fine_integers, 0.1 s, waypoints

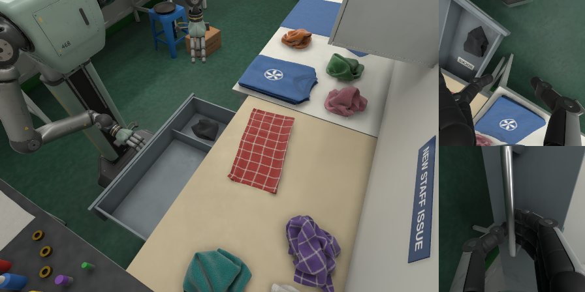R 363 -102 679, 90 0 -43, 43 3 90, 0, tips 0 -10 144, 23 5 146, 0 5 145, -23 4 146. L 435 353 960, 4 -8 -100, -50 86 -8, 60, tips 0 39 145, 23 -103 129, 0 -38 146, -23 -103 129. Base. Camera 1028 -470 1592, -32 50 -81, 87 48 -4
36299,-10180,67904,15091,15476,9451,0,0,-981,14366,2303,484,14570,0,480,14548,-2303,357,14599,43469,35271,95983,-8090,30167,-1286,5958,0,3945,14496,2303,-10267,12897,0,-3783,14633,-2303,-10274,12910,0,0,0

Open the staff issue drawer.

35276,-10311,68041,15101,15516,9446,0,0,901,13342,2303,-532,14060,0,-414,14092,-2303,-660,14061,43421,35305,96002,-8086,30155,-1276,6021,0,3986,14498,2303,-10274,12890,0,-3819,14637,-2303,-10214,12941,44,6,0
